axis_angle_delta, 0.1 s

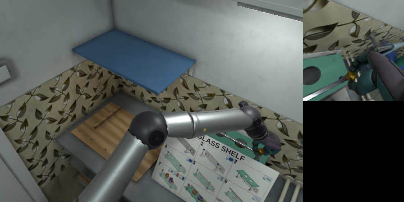R 710 -307 1078, 0 -1 -100, 63 -78 1, 21, tips 11 28 124, 25 64 125, 6 64 125, -10 43 56, -22 42 51. Base. Camera 24 -288 1834, 59 44 -68, 60 -80 0

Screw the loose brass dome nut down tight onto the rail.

position: 0.1 0.2 -0.1; rotation: 0.84 0.53 -0.11 0.1; gripper: 3.2; thumb: 0.3 -0.5 0.0; index: 0.0 0.6 -0.1; middle: -0.1 0.8 0.0; ring: 0.0 -0.2 0.4; little: 0.0 -0.2 0.4
